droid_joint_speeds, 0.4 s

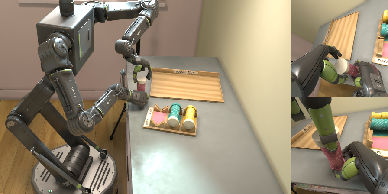R joints 33 29 -78 113 1 -45 105, 364 87 14, -6 72 -70, 100 8 0, 30, tips 14 15 124, 14 75 125, 6 45 63, -10 43 56, -22 42 51. L joints 99 18 -111 127 69 -103 155, 364 91 131, 1 -1 -100, -70 -71 0, 62, tips 15 -8 124, 24 -85 126, 7 -85 126, -10 -40 66, -21 -39 60. Torso joints 409. Base. Camera 646 -1458 1081, -14 82 -56, 98 20 5

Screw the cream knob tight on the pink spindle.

[0.01, 0.00, 0.00, 0.01, 0.01, -0.01, 0.00, 0.85, 0.000, 0.000, 0.000, 0.000, 0.000, 0.000, 0.000, 0.000, 0.000, 0.000, 0.000, 0.000, 0.000, 0.000, 0.000, 0.10, -0.13, -0.06, -0.20, 0.38, 0.03, 0.39, 0.35, 0.000, 0.000, 0.000, 0.000, 0.000, 0.000, 0.000, 0.000, 0.000, 0.000, 0.000, 0.000, 0.000, 0.000, 0.000, -0.003, 0.000, 0.000, 0.000]
